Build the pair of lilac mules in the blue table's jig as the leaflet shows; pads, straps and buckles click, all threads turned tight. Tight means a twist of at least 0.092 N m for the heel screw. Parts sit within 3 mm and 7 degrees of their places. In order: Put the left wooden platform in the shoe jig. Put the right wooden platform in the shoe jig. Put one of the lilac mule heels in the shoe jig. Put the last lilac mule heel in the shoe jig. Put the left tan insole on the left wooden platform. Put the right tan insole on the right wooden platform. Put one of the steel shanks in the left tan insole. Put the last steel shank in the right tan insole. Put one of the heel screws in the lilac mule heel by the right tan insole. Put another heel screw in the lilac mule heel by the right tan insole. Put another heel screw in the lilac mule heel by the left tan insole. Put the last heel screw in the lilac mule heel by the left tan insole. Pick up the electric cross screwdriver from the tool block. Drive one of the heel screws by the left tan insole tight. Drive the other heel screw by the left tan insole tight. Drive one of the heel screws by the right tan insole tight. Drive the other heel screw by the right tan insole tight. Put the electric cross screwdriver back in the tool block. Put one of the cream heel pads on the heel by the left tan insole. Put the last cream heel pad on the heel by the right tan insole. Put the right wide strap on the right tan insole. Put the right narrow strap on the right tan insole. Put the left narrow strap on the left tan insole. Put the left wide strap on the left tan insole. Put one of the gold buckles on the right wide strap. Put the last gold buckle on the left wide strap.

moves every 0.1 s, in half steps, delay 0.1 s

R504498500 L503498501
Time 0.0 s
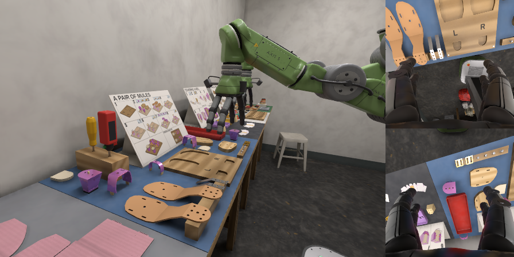C515 R569534514500600500440500420126t518426647i518574647m482574647r482426647e640488486 L530534400500600500560500580126t518574647i518426647m482426647r482574647e601499388

B502503501
B506509504
B512518508
B518528513
B524538517
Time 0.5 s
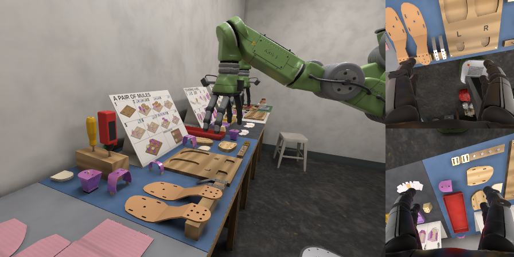C515 R564534511500600500441500419126t518426647i518574647m482574647r482426647e635488484 L526533396500600500559501581126t518574647i518426647m482426647r482574647e598499386

B529545520
L497502493 B532551523
B535555525
B537558526
B538559527
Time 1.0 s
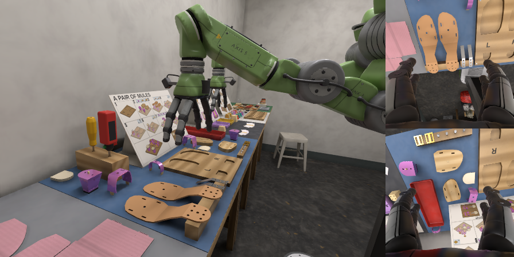C515 R527534489500600500447500415126t518426647i518574647m482574647r482426647e604488470 L498534372500600500553500585126t518574647i518426647m482426647r482574647e574499369

B537559527
B536557526
B533554524
B530548522
B526541518
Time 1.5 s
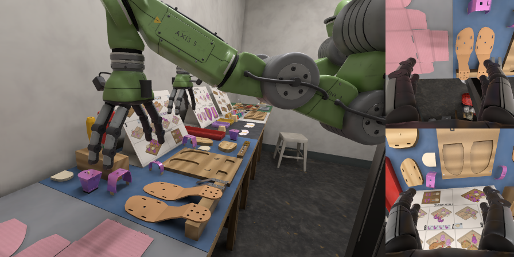C515 R488535461501600500455500410126t518426647i518574647m482574647r482426647e566488448 L470535341500600500545500589126t518574647i518426647m482426647r482574647e546499345

B521532515
B516524511
B510515507
hold
R505498502
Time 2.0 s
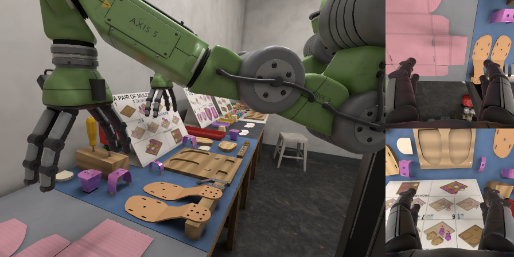C515 R471534447501600500459500409126t518426647i518574647m482574647r482426647e547488436 L458535326500600500541500591126t518574647i518426647m482426647r482574647e532499332

hold
hold
hold
hold
hold
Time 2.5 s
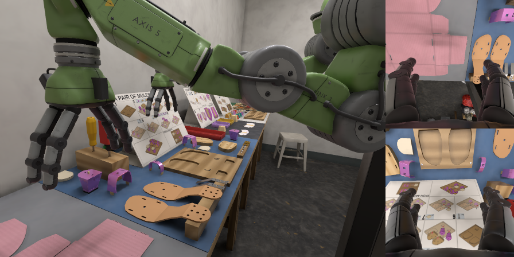C515 R472534447500600500459500409126t518426647i518574647m482574647r482426647e546488435 L459534327500600500541500591126t518574647i518426647m482426647r482574647e531499332

hold
hold
hold
R514506516t500501500i500499500m500499500r500501500 L495504513500530500500t500499500i500501500m500501500r500499500
R525514530500498500500t500507500i500494500m500494500r500506500e513528514 L486514522500560500500t500493500i500507500m500507500r500493500e486506504
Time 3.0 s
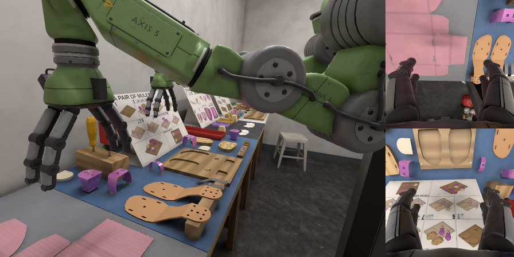C515 R472534447500600500459500409126t518426647i518574647m482574647r482426647e546488435 L459534327500600500542500591126t518574647i518426647m482426647r482574647e531499332

R543522555500496500500t500512500i500488500m500488500r500512500 L481516531500576500500t500488500i500512500m500512500r500488500
R560526571500496500500t500511500i500489500m500489500r500511500 L485514534500578500500t500489500i500511500m500511500r500489500
R573530585500496500500t500509499i500489499m500489499r500510499 L486512535501578502500t500491500i500511500m500511500r500489500
R580534591500496500500t500506500i500491500m500491500r500509500 L487512535501578502500t500494500i500511500m500511500r500489500
R581536594500494500500t500505500i500496500m500496500r500504500e554524535 L486512531501580502500t500495500i500511500m500511500r500489500e482510513
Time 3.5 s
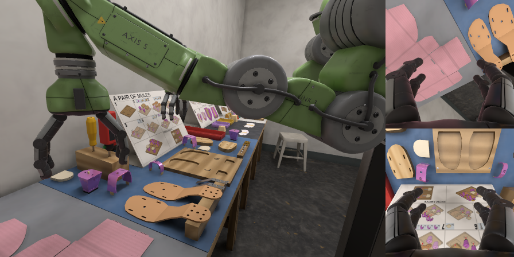C515 R485541464500600500462500407101t518441647i518558647m482558647r482441647e556497441 L454539335501600500590499544102t518559647i518441647m482441647r482559647e527502334

R581538593e550518532 L484514532500580500500t500495500i500511500m500511500r500489500
R578542592501496497500t500505501i500483500m500483500r500517500 L484514532501580502500t500493500i500511500m500511500r500489500
R577550590501494497500t500498500i500498500m500498500r500502500 L484516532501580502500t500492500i500511500m500511500r500489500
R571558586t500501500i500499500m500499500r500501500 L484512532501578502500t500492500i500505500m500505500r500496500
R568568579500496500500i500507499m500507499r500493499 L484514532498578501500t500492500i500504500m500504500r500496500
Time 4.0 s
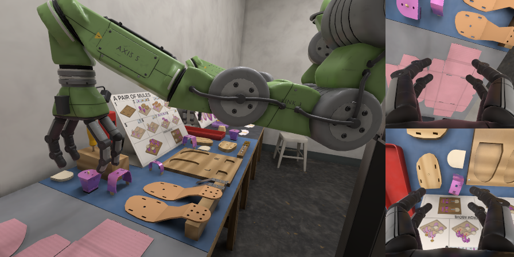C515 R504552488500600500467500406088t518445647i518548647m482548647r482451647e569504449 L449543343500600500597500474075t518549647i518458647m482458647r482542647e522506338

R556576562500496500500 L485514534500578500500t500491500
R541578545 L486514531501580502500i500516498m500516498r500484498
R522566523i500501500m500501500 L485514529501580502500t500500499i500501500m500501500r500498500
R509546509 L483514530501578502500t500495499i500506499m500506499r500494499
R503522501 L484514532500578500500t500499500i500494501m500494501r500506501
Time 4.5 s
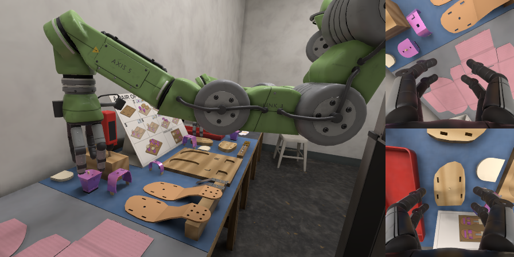C515 R515571500500600499469499405092t518446647i518554646m482554646r482446646e576514454 L445547351500600500556500417059t518541646i518466646m482466646r482534646e517511341

R504506498 L486514531500580500500r500505500
R504500498 L486514531501580502500i500495500m500495500
L486514531501578502500
L486514531501578502500
L484512532500580500500
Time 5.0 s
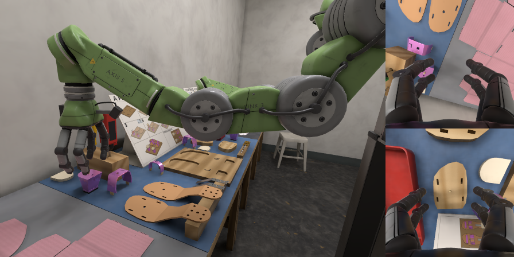C515 R515573500500600500468500405092t518446647i518554646m482554646r482446646e576516453 L440551359500600500489500401062t518539647i518461646m482461646r482539646e511516346

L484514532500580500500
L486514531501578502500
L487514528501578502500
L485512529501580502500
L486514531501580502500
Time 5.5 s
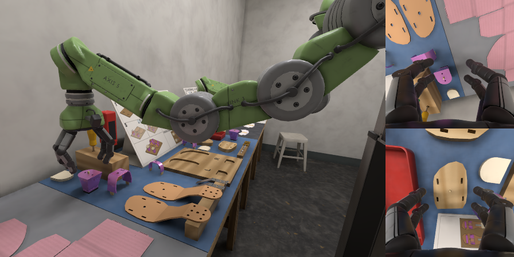C515 R515573500500600500468500405092t518446647i518554646m482554646r482446646e576516453 L435555367501600500426500432062t518539647i518461646m482461646r482539646e506518350

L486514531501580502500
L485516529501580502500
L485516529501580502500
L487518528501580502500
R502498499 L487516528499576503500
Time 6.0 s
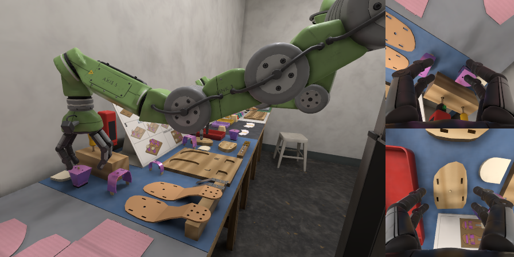C515 R515573500500600500468500405092t518446647i518554646m482554646r482446646e576516453 L430560376501600500400501497062t518539647i518461646m482461646r482539646e503515354

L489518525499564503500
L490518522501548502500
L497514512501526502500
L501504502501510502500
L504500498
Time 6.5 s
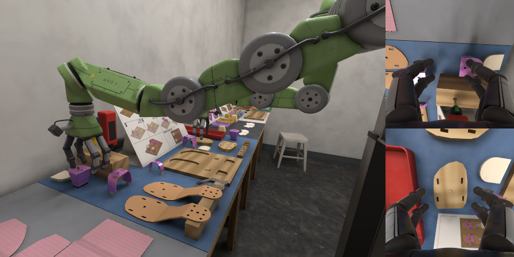C515 R515573500500600500468500405092t518446647i518554646m482554646r482446646e576516453 L427565381500600499408500539062t518539647i518461646m482461646r482539646e501510358

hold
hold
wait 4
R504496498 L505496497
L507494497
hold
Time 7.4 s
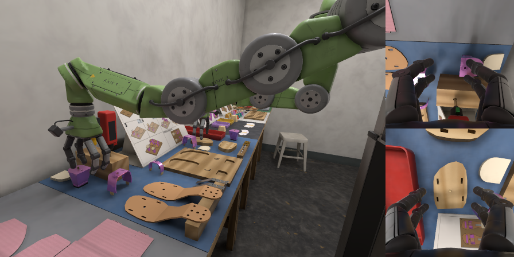C515 R515573500500600500468500405092t518446647i518554646m482554646r482446646e577516453 L427564381500600500408500540062t518539647i518461646m482461646r482539646e501511358

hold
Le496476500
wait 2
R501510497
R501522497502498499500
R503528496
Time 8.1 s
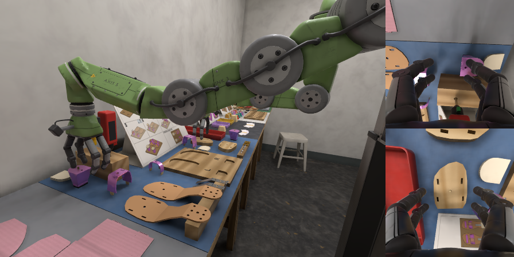C515 R515573500500600500468500405092t518446647i518554646m482554646r482446646e577516453 L428564381500600500408500540062t518539647i518461646m482461646r482539646e501512357

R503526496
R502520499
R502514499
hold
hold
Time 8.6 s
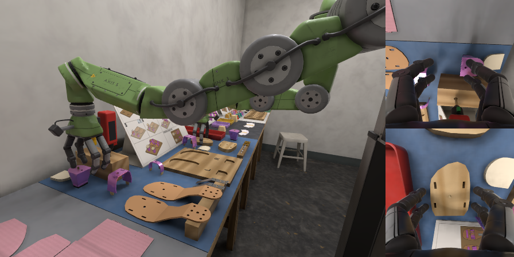C515 R515579500500600500469500405092t518446647i518554646m482554646r482446646e577519453 L428564381500600500408500540062t518539647i518461646m482461646r482539646e501512357

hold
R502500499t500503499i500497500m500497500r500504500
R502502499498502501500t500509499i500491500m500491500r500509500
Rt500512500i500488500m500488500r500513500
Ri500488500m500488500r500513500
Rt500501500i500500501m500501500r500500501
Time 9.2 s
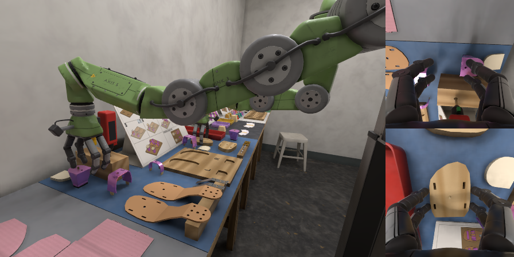C515 R515580500500600500468500405077t518454646i518547646m482548646r482452646e577519453 L428564381500600500408500540062t518539647i518461646m482461646r482539646e501512357

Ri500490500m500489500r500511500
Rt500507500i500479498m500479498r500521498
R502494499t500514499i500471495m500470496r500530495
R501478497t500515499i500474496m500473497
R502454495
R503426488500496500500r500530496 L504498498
